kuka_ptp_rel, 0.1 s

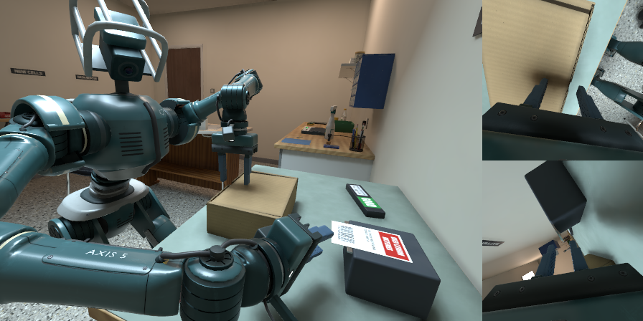R joints 76 43 -82 68 -17 40 19, 648 -129 930, 41 90 -16, -31 -3 -95, 28. L joints 122 18 -108 101 -64 78 -9, 411 25 944, 4 0 -100, -100 -9 -4, 57. Torso joints 274. Base. Camera 662 -469 1153, -41 87 -28, 90 44 4

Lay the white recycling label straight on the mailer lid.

R: PTP_REL {A1 -0.12, A2 -0.79, A3 0.02, A4 -0.65, A5 -0.02, A6 -0.15, A7 -0.17}
L: PTP_REL {A1 1.35, A2 0.34, A3 -1.37, A4 -1.07, A5 1.42, A6 0.08, A7 3.76}
L: GRIP(49.8)
